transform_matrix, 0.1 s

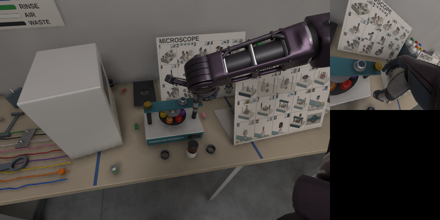R 463 -205 191, 0 0 -100, 74 -67 0, 48, tips 13 9 105, 20 70 106, 5 70 105, -9 34 56, -18 33 50. Base. Head -12 48. Camera 128 -18 564, 66 -14 -74, -21 -98 0
matrix: 0.671 0.741 0.000 0.463 0.741 -0.671 0.001 -0.205 0.001 -0.001 -1.000 0.191; gripper: 0.048; thumb: 0.013 0.009 0.105; index: 0.020 0.070 0.106; middle: 0.005 0.070 0.105; ring: -0.009 0.034 0.056; little: -0.018 0.033 0.050
base: 0.000 0.000 0.000
head: -0.208 0.837

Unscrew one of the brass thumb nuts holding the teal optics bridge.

matrix: 0.845 0.535 -0.001 0.490 0.535 -0.845 0.002 -0.214 0.001 -0.002 -1.000 0.203; ring: -0.009 0.034 0.055
